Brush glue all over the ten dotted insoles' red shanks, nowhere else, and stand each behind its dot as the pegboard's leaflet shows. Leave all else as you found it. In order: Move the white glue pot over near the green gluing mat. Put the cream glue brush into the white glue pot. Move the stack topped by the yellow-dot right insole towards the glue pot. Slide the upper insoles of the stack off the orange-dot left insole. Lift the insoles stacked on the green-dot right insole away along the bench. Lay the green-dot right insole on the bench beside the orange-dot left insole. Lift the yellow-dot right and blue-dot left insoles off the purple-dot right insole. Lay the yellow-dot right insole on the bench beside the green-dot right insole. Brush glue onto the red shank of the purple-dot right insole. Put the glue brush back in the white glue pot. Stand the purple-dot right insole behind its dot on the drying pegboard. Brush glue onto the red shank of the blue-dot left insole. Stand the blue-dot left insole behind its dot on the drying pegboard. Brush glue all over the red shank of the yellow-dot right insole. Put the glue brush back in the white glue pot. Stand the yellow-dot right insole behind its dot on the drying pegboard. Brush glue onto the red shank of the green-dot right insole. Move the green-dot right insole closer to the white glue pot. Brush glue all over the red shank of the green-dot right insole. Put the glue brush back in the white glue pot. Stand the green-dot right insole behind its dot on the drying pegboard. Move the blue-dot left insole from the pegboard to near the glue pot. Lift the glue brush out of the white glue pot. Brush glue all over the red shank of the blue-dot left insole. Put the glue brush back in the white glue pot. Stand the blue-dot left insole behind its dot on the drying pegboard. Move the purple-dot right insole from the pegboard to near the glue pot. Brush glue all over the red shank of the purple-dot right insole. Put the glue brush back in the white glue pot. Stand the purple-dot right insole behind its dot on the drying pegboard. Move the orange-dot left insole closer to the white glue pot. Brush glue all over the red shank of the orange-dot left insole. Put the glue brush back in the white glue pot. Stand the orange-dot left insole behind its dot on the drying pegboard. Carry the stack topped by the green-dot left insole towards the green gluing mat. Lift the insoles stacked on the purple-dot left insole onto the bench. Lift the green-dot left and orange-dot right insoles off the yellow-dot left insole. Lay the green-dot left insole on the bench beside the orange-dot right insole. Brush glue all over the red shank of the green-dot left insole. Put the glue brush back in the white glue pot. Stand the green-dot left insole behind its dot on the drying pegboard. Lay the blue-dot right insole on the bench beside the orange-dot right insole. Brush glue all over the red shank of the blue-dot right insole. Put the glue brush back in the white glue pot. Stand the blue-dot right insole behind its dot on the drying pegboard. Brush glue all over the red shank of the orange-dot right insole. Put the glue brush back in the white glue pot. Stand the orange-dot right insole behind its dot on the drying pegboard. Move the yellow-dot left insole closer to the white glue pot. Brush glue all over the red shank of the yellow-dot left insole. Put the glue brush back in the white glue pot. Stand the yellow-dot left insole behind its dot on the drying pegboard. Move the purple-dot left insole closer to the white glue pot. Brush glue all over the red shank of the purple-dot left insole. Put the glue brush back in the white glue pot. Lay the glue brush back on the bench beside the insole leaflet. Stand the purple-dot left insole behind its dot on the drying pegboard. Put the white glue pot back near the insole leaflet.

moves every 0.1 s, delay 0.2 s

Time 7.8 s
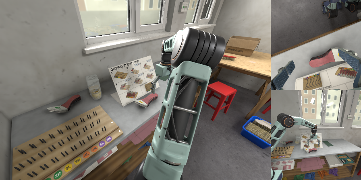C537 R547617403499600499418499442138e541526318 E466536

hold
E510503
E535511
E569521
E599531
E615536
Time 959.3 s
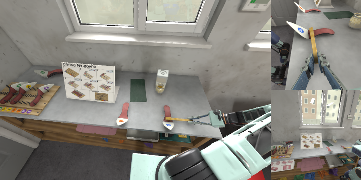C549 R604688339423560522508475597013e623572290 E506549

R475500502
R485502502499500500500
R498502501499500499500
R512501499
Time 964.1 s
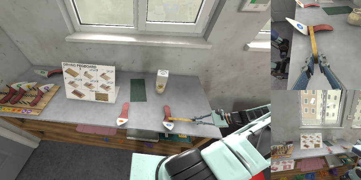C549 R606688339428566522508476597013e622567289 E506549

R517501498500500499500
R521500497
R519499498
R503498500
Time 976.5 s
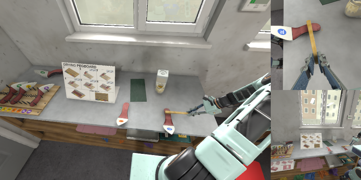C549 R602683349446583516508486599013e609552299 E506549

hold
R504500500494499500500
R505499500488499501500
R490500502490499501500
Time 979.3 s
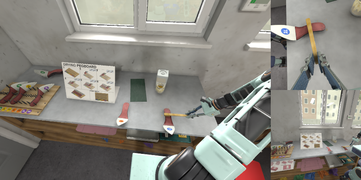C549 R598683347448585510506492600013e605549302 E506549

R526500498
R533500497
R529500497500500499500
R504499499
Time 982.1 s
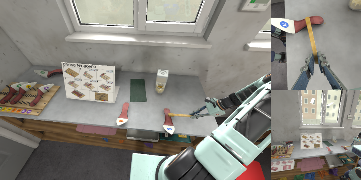C549 R605683346452587510506492599013e605549302 E506549

R497502500500500500500
R514501499
R526501498
R532500497500500499500
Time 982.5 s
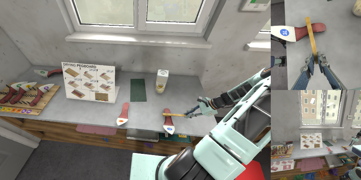C549 R597683346452587510506492599013e603547303 E506549

R529499497
R505498500
R479497502
R466498503
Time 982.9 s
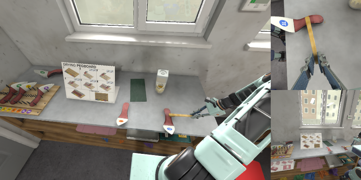C549 R609683346453588510506492599013e606550302 E506549

R468501503
R482502502499500500500
R498502500
R514501499500500500500
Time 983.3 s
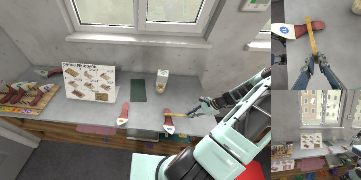C549 R598683347454588510506492599013e602546303 E506549

R526500498
R532500499500500499500
R529500497502500499500
R504500481509500499500e515491470
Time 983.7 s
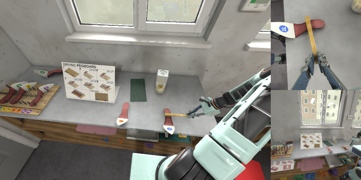C549 R603683346454588510506492600013e603548303 E506549

R479500465516501498500
R476500466512501498500
R487502478
R495503490
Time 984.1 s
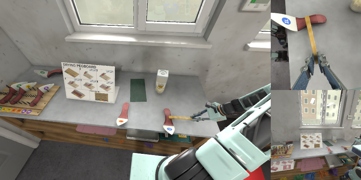C549 R607684341455587517506483598013e609545290 E506549

hold
hold
hold
R504495523492500501500
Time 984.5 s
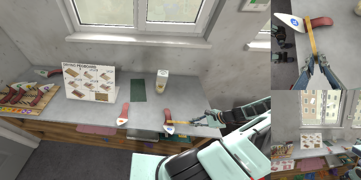C549 R602684333456587524506477597013e611544286 E506549

R506490545484500502500
R504494551477499502500
R503500547474500501500
R503504540477501500500
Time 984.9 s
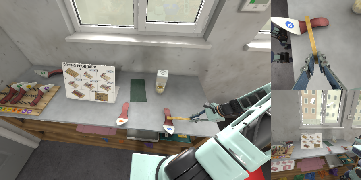C549 R603682342454588514506488599013e605545298 E506549

R502507531486500500500
R498508520494500500500
R485505509
R476502503
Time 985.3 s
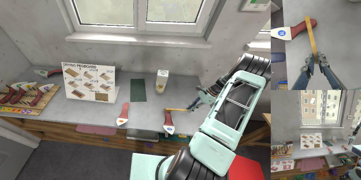C549 R604683358453587486506519598013e596562320 E506549

R485502501
R501502500
R516501498500500500500
R524500498
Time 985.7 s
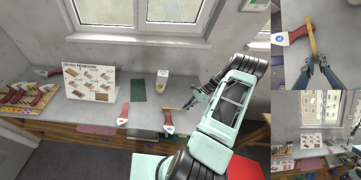C549 R598685362454587483506522597013e592562323 E506549

R528500498500500499500
R523500498
R500498499
R479497501
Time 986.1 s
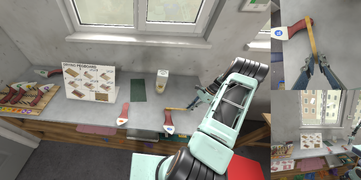C549 R605685361454587484506522597013e596566322 E506549

R469498503
R473501503
R487502501500500500500
R501502500500500500500
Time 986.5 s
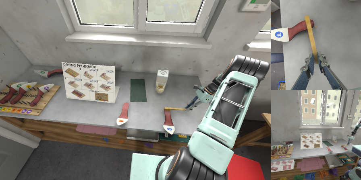C549 R601684361455588483506522597013e593563322 E506549

R515501499
R525500498500500499500
R529500497
R522499498
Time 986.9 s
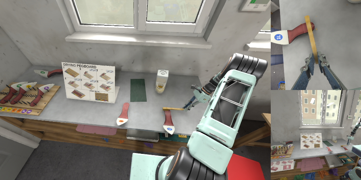C549 R599685362455588483506522597013e593563323 E506549

R500498500
R478497502
R469498503500499499500
R473501502
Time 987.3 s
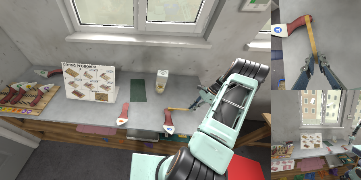C549 R609685361455588484507522597013e595566322 E506549

R487503501
R502502500500500500500
R516501499
R525500498500500499500
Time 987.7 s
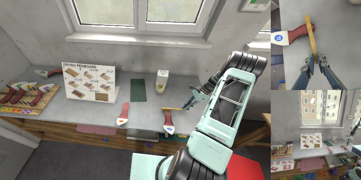C549 R598685361457588483506522597013e591561323 E506549

R529500497
R521500498
R499498500
R479497502
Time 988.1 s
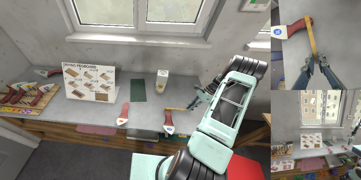C549 R605685361457589483506522597013e594565322 E506549

R470498503
R474501502
R486502501500500500500
R501501501
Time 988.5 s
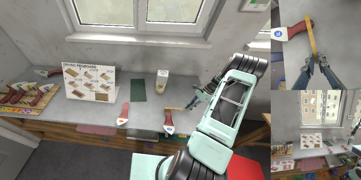C549 R601684361458589483506521598013e592561323 E506549

R515501499500500500500
R525501497
R529500497500500499500
R522499498
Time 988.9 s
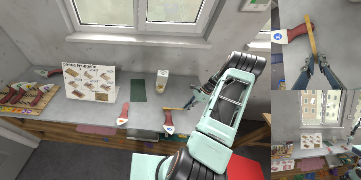C549 R599685362458589483506521597013e591561323 E506549

R499498501e500497498
R479497502e492488500
R470498502e487485502
R473501502
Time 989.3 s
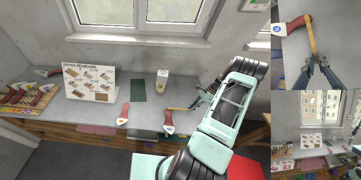C549 R608685361458589483506521597013e594564322 E506549

R486503501500500500500
R501502500
R516501499500500499500
R525500498
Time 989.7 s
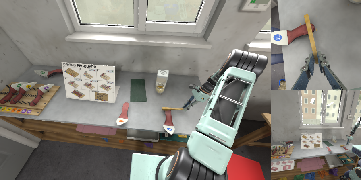C549 R598684361459590483506521597013e590559323 E506549

R529500498
R522499498
R499498500
R478497502500499499500
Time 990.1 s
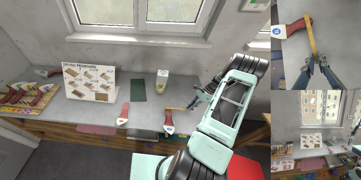C549 R607685361460590483507521597013e593563322 E506549

R469498503
R473501502
R487502501
R502502500500500500500
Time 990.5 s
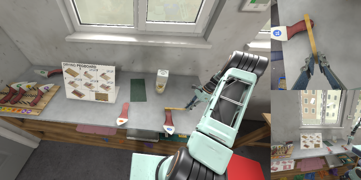C549 R601684361461590483506521598013e590559323 E506549

R516501499
R525500498500500499500
R528500497
R521500498
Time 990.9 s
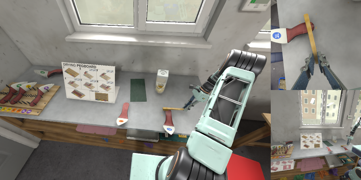C549 R601684362461590482506521598013e590560323 E506549

R500498500
R478497502
R469498503
R474501502
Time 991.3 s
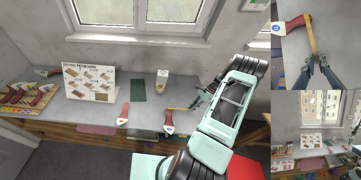C549 R607684361461591483506521598013e592562322 E506549

R487503501500500500500
R501502500
R515501499500500499500
R525500498
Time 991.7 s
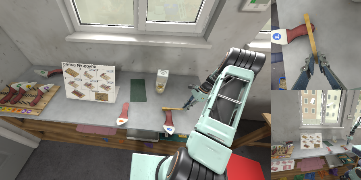C549 R598684362462591482506521598013e588558324 E506549

R529500499
R523499497501500499500
R503492487504500499500
R486487475510500499500
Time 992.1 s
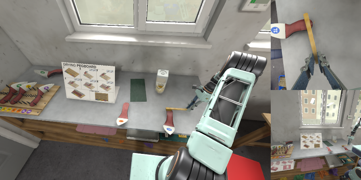C549 R607685361463591482506521598013e591561323 E506549

R483491463518500499500
R487497458523500499500
R492500468517500499500
R497499487507499500500
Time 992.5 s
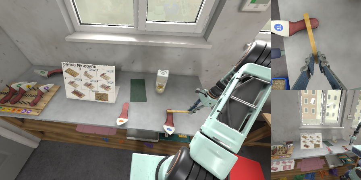C549 R605681351465594497506506600013e593547312 E506549

hold
R500501500499500501500
hold
R500500500
